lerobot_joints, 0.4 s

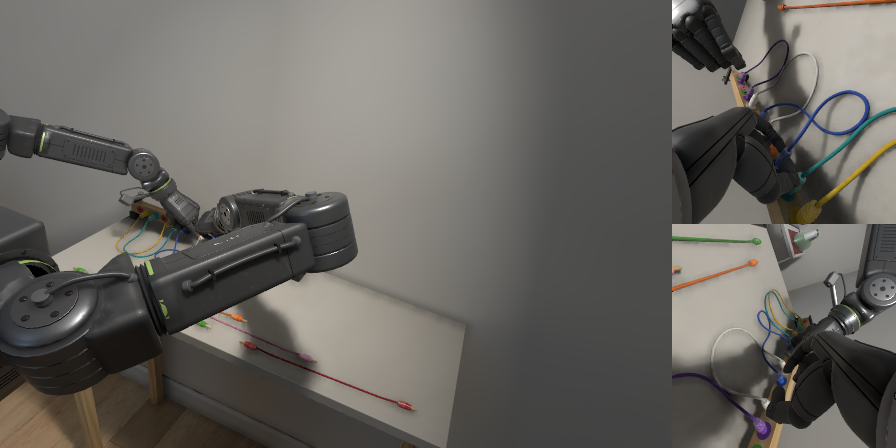R joints 105 37 -121 101 94 -19 -37, 566 -60 77, 49 3 -87, 1 100 4, 10, tips 14 23 90, 14 56 92, 6 37 62, -8 34 56, -18 32 50. L joints 91 28 -108 75 110 -40 -61, 616 68 30, 33 10 -94, 1 99 11, 1, tips 15 -29 89, 15 -48 92, 6 -38 53, -8 -36 47, -19 -35 42. Torso joints 639. Base. Camera -144 -527 647, 84 23 -50, 35 -92 16
{"right_j1.pos": 104.5, "right_j2.pos": 37.2, "right_j3.pos": -121.4, "right_j4.pos": 101.0, "right_j5.pos": 94.5, "right_j6.pos": -18.5, "right_j7.pos": -37.4, "right_grip.pos": 13, "right_thumb_x.pos": 14.4, "right_thumb_y.pos": 23.2, "right_thumb_z.pos": 90.4, "right_index_x.pos": 14.4, "right_index_y.pos": 55.8, "right_index_z.pos": 91.7, "right_middle_x.pos": 5.5, "right_middle_y.pos": 36.5, "right_middle_z.pos": 62.3, "right_ring_x.pos": -7.9, "right_ring_y.pos": 34.0, "right_ring_z.pos": 55.8, "right_little_x.pos": -18.0, "right_little_y.pos": 32.4, "right_little_z.pos": 49.5, "left_j1.pos": 90.6, "left_j2.pos": 27.7, "left_j3.pos": -107.9, "left_j4.pos": 74.9, "left_j5.pos": 110.3, "left_j6.pos": -39.9, "left_j7.pos": -60.5, "left_grip.pos": 2, "left_thumb_x.pos": 15.1, "left_thumb_y.pos": -28.6, "left_thumb_z.pos": 89.4, "left_index_x.pos": 15.4, "left_index_y.pos": -47.6, "left_index_z.pos": 92.1, "left_middle_x.pos": 5.6, "left_middle_y.pos": -37.7, "left_middle_z.pos": 52.6, "left_ring_x.pos": -8.3, "left_ring_y.pos": -35.8, "left_ring_z.pos": 46.9, "left_little_x.pos": -18.6, "left_little_y.pos": -35.5, "left_little_z.pos": 42.4, "t1.pos": 639.2, "forward.pos": 0.0, "left.pos": 0.0, "turn_left.pos": 0.0}

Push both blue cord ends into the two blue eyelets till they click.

{"right_j1.pos": 104.7, "right_j2.pos": 37.2, "right_j3.pos": -121.5, "right_j4.pos": 101.2, "right_j5.pos": 94.2, "right_j6.pos": -18.5, "right_j7.pos": -37.0, "right_grip.pos": 13, "right_thumb_x.pos": 14.5, "right_thumb_y.pos": 23.2, "right_thumb_z.pos": 90.4, "right_index_x.pos": 14.3, "right_index_y.pos": 55.6, "right_index_z.pos": 91.7, "right_middle_x.pos": 5.5, "right_middle_y.pos": 36.6, "right_middle_z.pos": 62.5, "right_ring_x.pos": -7.9, "right_ring_y.pos": 34.0, "right_ring_z.pos": 55.9, "right_little_x.pos": -17.9, "right_little_y.pos": 32.4, "right_little_z.pos": 49.6, "left_j1.pos": 90.0, "left_j2.pos": 30.5, "left_j3.pos": -107.5, "left_j4.pos": 78.8, "left_j5.pos": 109.0, "left_j6.pos": -36.0, "left_j7.pos": -60.1, "left_grip.pos": 8, "left_thumb_x.pos": 15.4, "left_thumb_y.pos": -24.3, "left_thumb_z.pos": 88.9, "left_index_x.pos": 15.4, "left_index_y.pos": -51.6, "left_index_z.pos": 91.2, "left_middle_x.pos": 5.6, "left_middle_y.pos": -37.7, "left_middle_z.pos": 52.5, "left_ring_x.pos": -8.6, "left_ring_y.pos": -35.2, "left_ring_z.pos": 47.5, "left_little_x.pos": -18.3, "left_little_y.pos": -35.5, "left_little_z.pos": 42.4, "t1.pos": 639.1, "forward.pos": 0.0, "left.pos": 0.0, "turn_left.pos": 0.0}
